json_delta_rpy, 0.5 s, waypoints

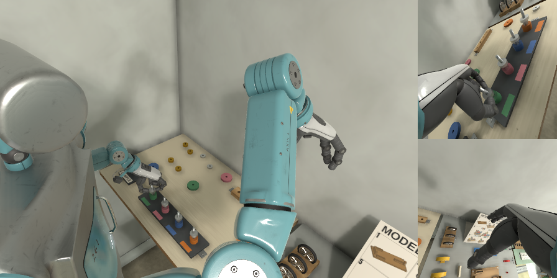R 552 -30 1295, 0 0 -100, 100 0 0, 96, tips 15 -12 123, 21 106 124, 4 106 125. L 244 395 842, 0 0 -100, -100 3 0, 12, tips 18 -28 107, 17 -65 108, 6 -45 63. Base. Camera 261 -415 1670, 19 79 -59, 98 -22 3

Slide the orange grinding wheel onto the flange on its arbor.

{"right": {"position": {"x": 0.0, "y": 0.0, "z": 0.1}}, "left": {"position": {"x": 21.3, "y": -18.9, "z": 49.7}, "rotation": {"roll": 0.0, "pitch": 0.0, "yaw": -1.3}, "grip": 0.33, "thumb": {"thumb_x": -2.2, "thumb_y": 13.2, "thumb_z": 4.5}, "index": {"index_x": -2.2, "index_y": -16.5, "index_z": 3.8}, "middle": {"middle_x": 0.0, "middle_y": 0.0, "middle_z": 6.3}}, "base": {"forward": 0.1, "left": 0.0, "turn_left": 0.0}}
